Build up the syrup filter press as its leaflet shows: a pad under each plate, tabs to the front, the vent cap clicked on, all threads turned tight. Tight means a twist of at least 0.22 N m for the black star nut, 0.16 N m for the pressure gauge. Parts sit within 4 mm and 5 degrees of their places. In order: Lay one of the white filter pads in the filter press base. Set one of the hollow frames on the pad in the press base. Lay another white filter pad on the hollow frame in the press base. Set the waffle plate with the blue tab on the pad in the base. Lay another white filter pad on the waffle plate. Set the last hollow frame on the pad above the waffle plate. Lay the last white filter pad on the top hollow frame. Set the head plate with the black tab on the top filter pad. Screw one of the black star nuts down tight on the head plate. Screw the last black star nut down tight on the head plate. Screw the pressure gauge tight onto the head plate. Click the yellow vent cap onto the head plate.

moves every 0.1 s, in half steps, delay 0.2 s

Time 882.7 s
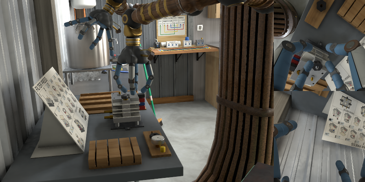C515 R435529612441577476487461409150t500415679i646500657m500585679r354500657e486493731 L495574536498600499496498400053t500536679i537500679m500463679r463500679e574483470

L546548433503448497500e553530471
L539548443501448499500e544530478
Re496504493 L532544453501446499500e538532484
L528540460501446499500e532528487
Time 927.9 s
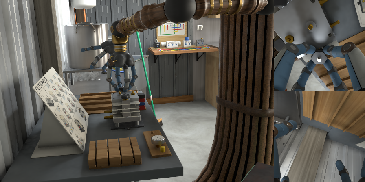C515 R439572670436577500474478406149t500415679i646500657m500585679r354500657e525511766 L478585591500600500408500461036t500527678i528500678m498472678r473501678e539495508

Lm501494501
L503492497t500504501i506501501m501496501r495500501
L503472497t500508500i511501501m501493501r492500501
L507450493501496501500i508500501e500470494
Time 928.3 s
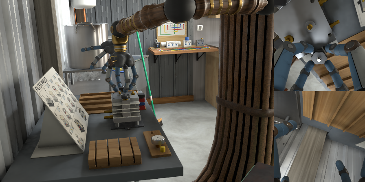C515 R439572670436577500474478406149t500415679i646500657m500585679r354500657e525511766 L478585591500600500408500461051t500535678i534500678m499465678r465500678e539495508

L517438472500480503500t500505500i505500500
L528438446500464503500
L534454422501454504500m500499500e546472436
L540474410501446504500e554476430
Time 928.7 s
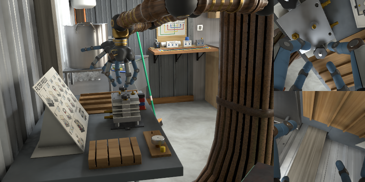C515 R439572671436577500474478406149t500415679i646500657m500585679r354500657e525511766 L480576588499600500411499455065t500542679i543500679m500458679r458500679e541489504

L541486406501444504500
L540494405501444504500
L541504403501444501500e566500436
L540506402501444499500e566500441
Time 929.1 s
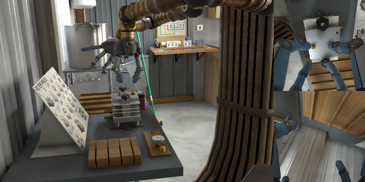C515 R439571670436577500474478406149t500415679i646500657m500585679r354500657e525511766 L487569569495600500435496424066t500543679i543500679m500458679r457500679e554483488

L540514399501444499500e566506447
R503498500 L540522399501444499500e569512450
L538524401503444497500e572512452
L536528401503444497500e567518460
